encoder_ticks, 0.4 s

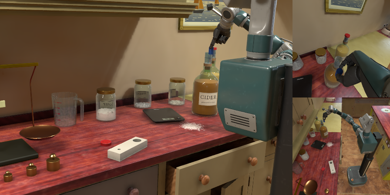R joints 105 75 -69 89 61 -94 77, 551 -491 1295, 36 18 -92, 44 -90 0, 8, tips 15 32 124, 16 65 125, 7 45 63, -10 43 56, -22 42 51. Torso joints 751. Base. Camera -440 976 1452, 68 -69 -24, -71 -71 3
3239,2896,1259,3063,2744,975,2920,8,15,32,124,16,65,125,7,45,63,-10,43,56,-22,42,51,751,0,0,2048

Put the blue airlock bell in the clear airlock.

3262,2877,1266,2958,2726,985,2846,0,16,44,120,17,54,122,7,45,63,-10,43,56,-21,41,51,751,0,0,2048
